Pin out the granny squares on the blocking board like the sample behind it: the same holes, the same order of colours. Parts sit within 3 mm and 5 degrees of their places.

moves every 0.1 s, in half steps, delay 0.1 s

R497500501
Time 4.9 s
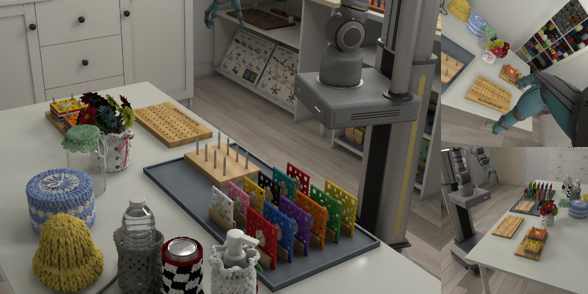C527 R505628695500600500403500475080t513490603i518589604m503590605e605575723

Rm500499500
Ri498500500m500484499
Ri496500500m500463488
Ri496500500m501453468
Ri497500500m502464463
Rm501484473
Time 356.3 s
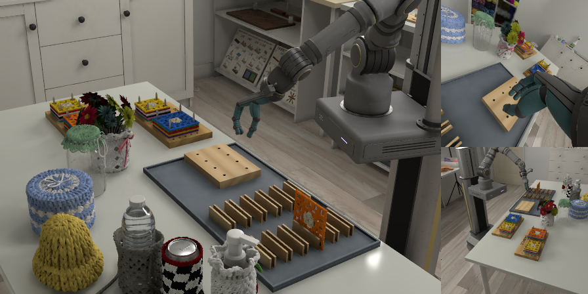C527 R519670598487597480417500555020t513523604i517555606m503556605e611588626

R565490376531400514500
R569490375529398515500
R576488370526396516500
R584488362520400515500
R587492355511416514500
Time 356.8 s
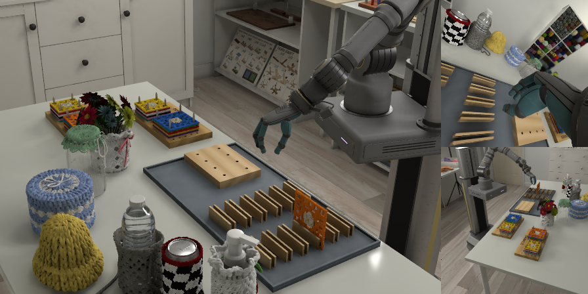C527 R534668570486599493403485482020t513523604i517555606m503556605e616588628

R585500354502436512500
R574518369497462507500
R556538396
R532550436
R514548469
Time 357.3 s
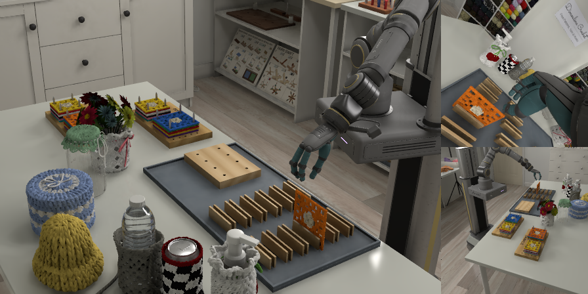C527 R549670544482598490417479448020t513523604i517555606m503556605e618593622

R503534493
hold
hold
hold
R497498501
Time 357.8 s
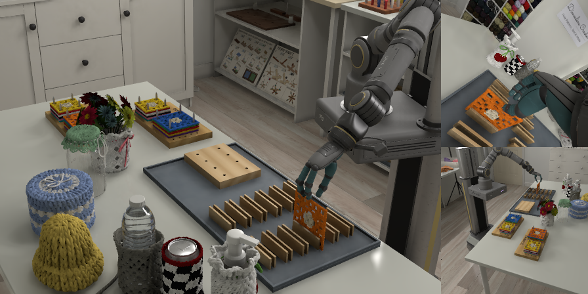C527 R551676540482598489417479448020t513523604i517555606m503556605e619598618

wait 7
R498498504
hold
hold
R497500501
hold
hold
hold
hold
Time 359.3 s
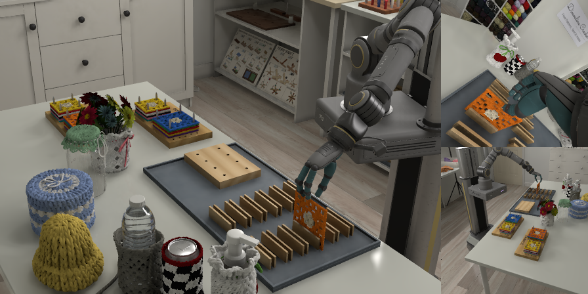C527 R551676540482598489417479448020t513523604i517555606m503556605e619598618

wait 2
R499522502500498500500t500505500i500494500m501495500
R499542502
R499544502t500505500i500494500m500495500
R497530501t500505500i500493500m500495500
Rt500504500i500494500m500495500
Rt500504500i500493499m500495500
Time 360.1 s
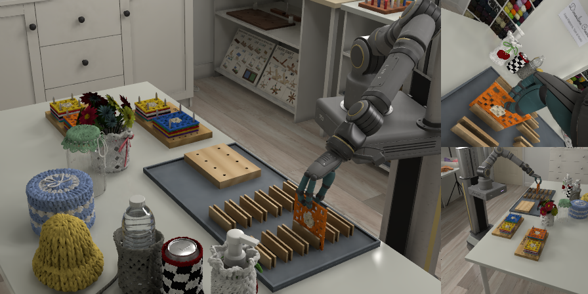C527 R551683540482598489418479447008t513529605i517548606m503550605e620602615

Rt500499500i500497499m500495500
R499500502m500495500
Rt500506498i500495498m500500499
R499496502t501511497i500494498m500500499
R499474502
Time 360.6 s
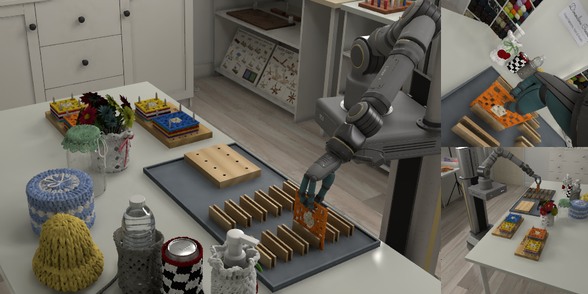C527 R551683540482598489418479447003t513529605i518544606m503545605e620602615

R496446505t501509498m500499499
R487408516502500496500t501507498m500498499
R470388535503502493500
R439400570503510484500
R412432601501520472500
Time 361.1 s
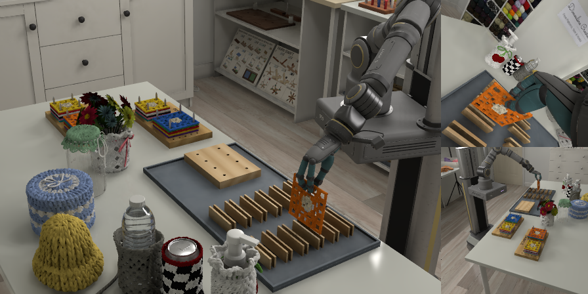C527 R549670542484598490417481448002t513531605i518545606m503546605e616593621

R392468623494538458500
R386494632484556447500
R394508628475570443500
R405512622470576443500
R415514620468580447500
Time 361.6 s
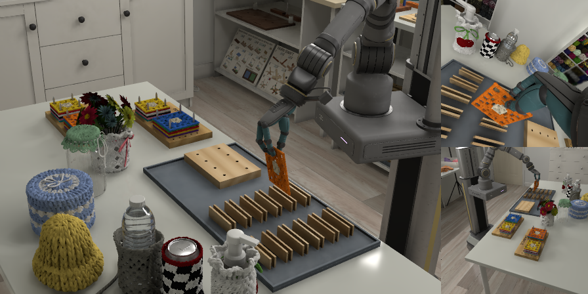C527 R529663566510598483403505475002t513530605i518544606m503546605e598583635

R423514621468580449500
R432516627466580453500
R440516629467580455500
R446518634466578459500
R453518634464578463500
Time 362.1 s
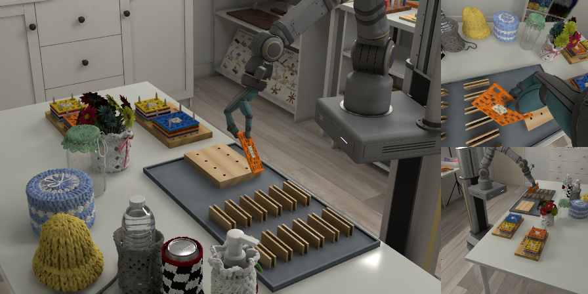C527 R514666591525582449413542526002t513530605i518544606m503546605e588581643

R458518637462578466500
R463518636463578469500
R464518637462580472500
R464518637461582474500
R465518635458584477500
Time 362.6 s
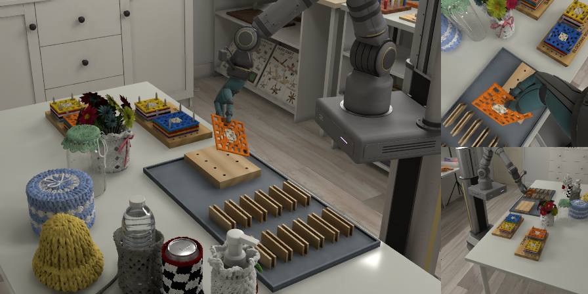C527 R504669619504559420451571550002t513530605i518544606m503546605e583581652

R464520633456586481500
R464520628455588483500e468512523
R460520627452590486500e464516522
R454522631448590488500e456522522
R448524634447588492500
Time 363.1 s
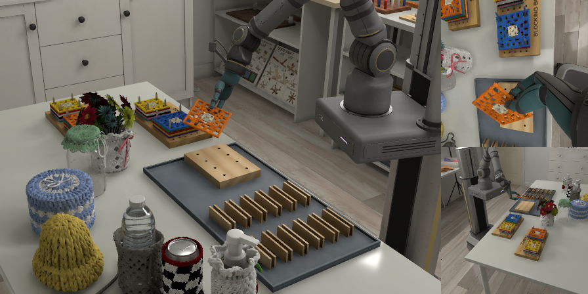C527 R495672647456534417495591540002t513530605i518544606m503546605e576582658

R439526641452578499500
R435532640461562505500
R439540626475540507500
R449548602488522508500
R468550564
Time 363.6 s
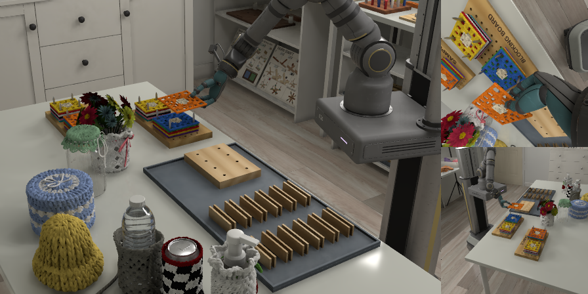C527 R481678677418511443509599506002t513530605i518544606m503546605e562591666

R485546530
R494530508
hold
hold
hold
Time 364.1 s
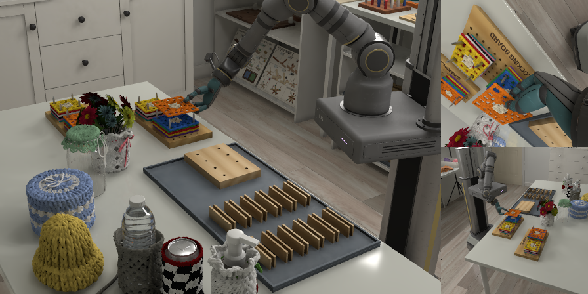C527 R477686685416508446507600504002t513530605i518544606m503546605e555599670

hold
hold
hold
R501500498
R501500498498500499500
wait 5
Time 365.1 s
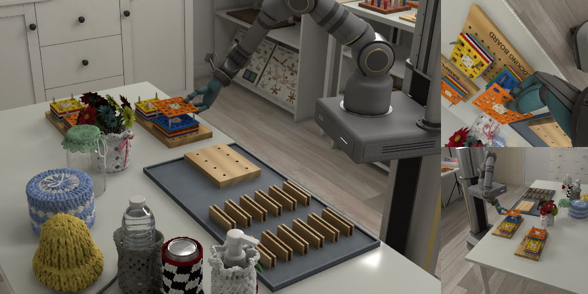C527 R477686685416508446507600504002t513530605i518544606m503546605e555599670

hold
R501506503495502496500t502508497m500497498
R500510504491502490500
R500510504497502481500
R499506502507502475500
R498504499515500471500
R496502498519500471500
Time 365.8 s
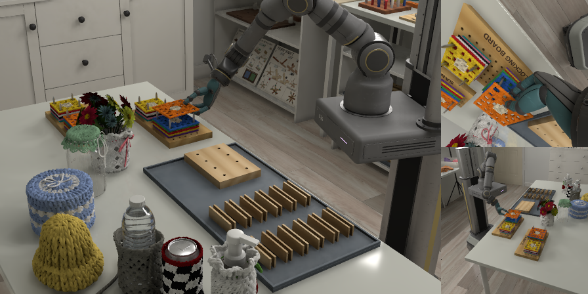C527 R477688686417515447516599502002t513530604i518544606m503546605e555600670

R494504498517500475500
R494506498512500481500
R496504498507500488500
Ri499494498m500499500
hold
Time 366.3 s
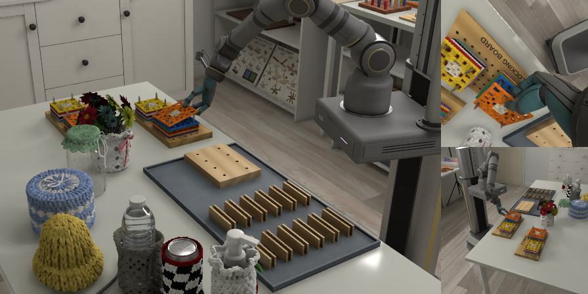C527 R476690685421534449532594512002t513530604i518544606m503546604e554600665

R500500500
hold
hold
Rt500504499i499497499
R500498500501500498500t501500500i501500500m500499500
R498496499504500495500t500499500i500501500m500501500
